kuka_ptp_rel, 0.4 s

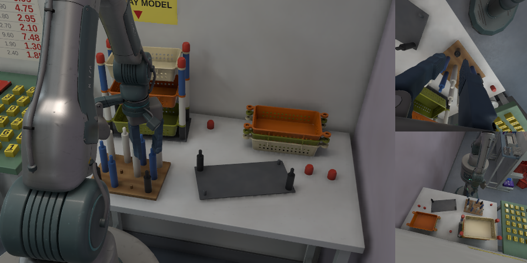R joints -19 28 124 0 27 -31, 444 142 155, 0 0 -100, -76 65 0, 33. Torso joints 253. Base. Camera -262 -369 849, 73 36 -59, 45 -89 1

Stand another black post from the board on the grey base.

PTP_REL {A1 0.10, A2 9.78, A3 -0.41, A4 -0.01, A5 -9.40, A6 -0.08}
